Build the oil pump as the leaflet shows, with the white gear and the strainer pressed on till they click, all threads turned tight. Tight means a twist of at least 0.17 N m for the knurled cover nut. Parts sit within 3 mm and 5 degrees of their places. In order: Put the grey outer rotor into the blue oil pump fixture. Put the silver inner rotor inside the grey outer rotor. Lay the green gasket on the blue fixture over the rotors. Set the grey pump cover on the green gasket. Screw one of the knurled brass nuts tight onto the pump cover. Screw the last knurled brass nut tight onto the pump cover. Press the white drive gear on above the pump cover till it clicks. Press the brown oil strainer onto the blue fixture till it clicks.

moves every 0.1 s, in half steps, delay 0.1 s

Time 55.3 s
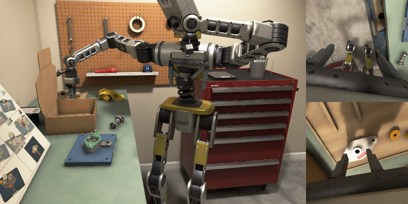C518 R384609591500600500497500600046e441526626 L534556460500600500407500537110e606512462

R499504502500494500495
R499508502500488500491
R500514500500486500500
R500518500500486500500
R499522502
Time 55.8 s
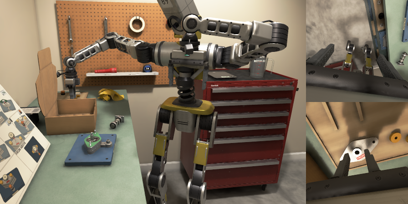C518 R384610591500600500490500599037e440526625 L534556460500600500407500537110e606512462

R499522502
R500514500
hold
hold
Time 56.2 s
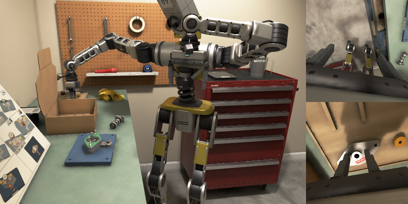C518 R383615591500600500486500599037e439527624 L534556460500600500407500537110e606512462

R502500501
R502500501500500500479
hold
hold
hold
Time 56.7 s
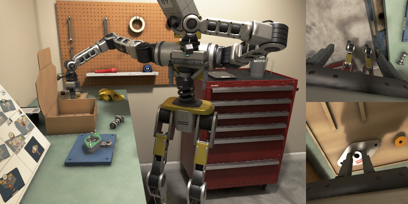C518 R384615592500600500486500599023e439527625 L534556460500600500407500537110e606512462

hold
R500500500500500500490
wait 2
R500474500
R499448497
R507422483e517488514
R516410462500502500500
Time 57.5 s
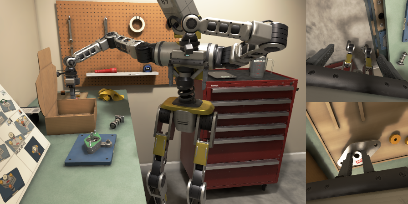C518 R384607591500600500487500599023e441526625 L534556460500600500407500537110e606512462

R523412441500506500500
R532424425501506498500
R536436411500506500500
R540448406498508499500
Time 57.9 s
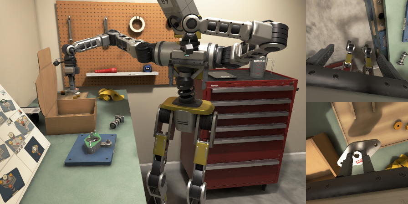C518 R389590578500600501490499599023e442523626 L534556460500600500407500537110e606511462

R542464403498508499500
R543478398500508500500e461518461
R542490396500510500500e455526452
R543498394498510499500e452534443
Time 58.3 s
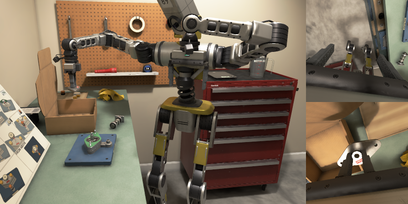C518 R398583556500600500496500600023e436524620 L534556460500600500407500537110e606512462

R543500394498508499500
R543500394500508500500
R543500394500510500500
R545500395500510500500
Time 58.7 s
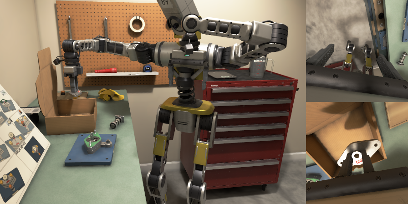C518 R407583534500600501503499600023e425532606 L534556460500600500407500537110e606512462

R545500395500510500500
R545502395499510502500
R547504396497510501500e487536394
R548504397498508499500
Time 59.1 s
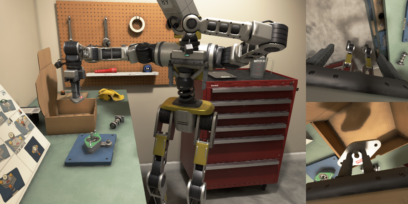C518 R416583511500600500510500599023e418543584 L534556460500600500407500537110e606512462

R551504397500508500500
R553508398500508500500
R554508399500508500500e519508397
R555510402499508502500e525498403
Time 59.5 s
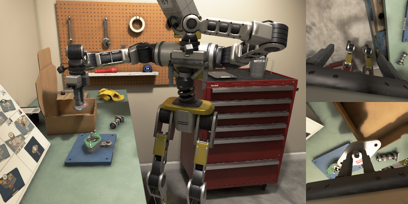C518 R427585489500600501516499599023e418549561 L534556460500600500407500537110e606512462

R557512403497508501500
R558516404498508499500
R557516406500508500500
R553518415499506502500
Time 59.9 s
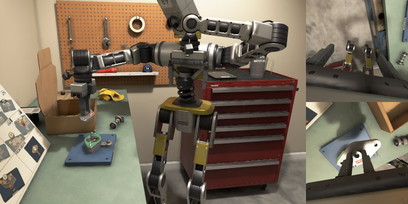C518 R439588468500600501522499597023e425550540 L534556460500600500407500537110e606512462

R538528441497504501500
R520538467
R506536487498502499500
R502524497
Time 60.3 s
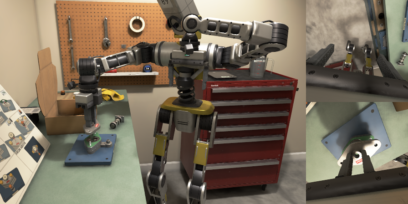C518 R446594457500600500525500597023e433551527 L534556460500600500407500537110e606512462

R499512502
hold
hold
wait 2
R500510500
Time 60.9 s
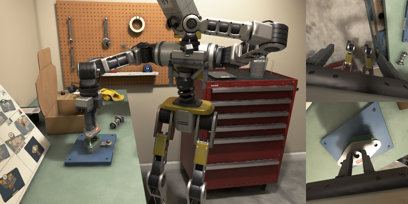C518 R446597457500600500526500597023e433553527 L534556460500600500407500537110e606512462

R500518500
R500520500
R501516498500498500500
R502516501
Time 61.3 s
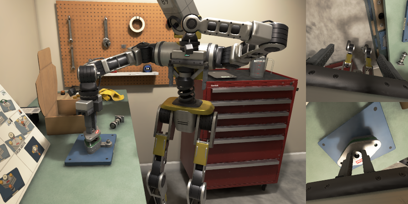C518 R446600457500600500525500597023e434554528 L534556460500600500407500537110e606512462

R502518501
R500518500
R500516500
R500510500
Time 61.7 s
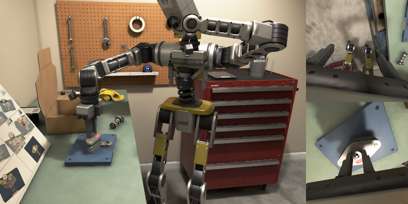C518 R446604457500600500525500597023e434556528 L534556460500600500407500537110e606512462

hold
hold
hold
R500500500500500500510
R500500500500500500509
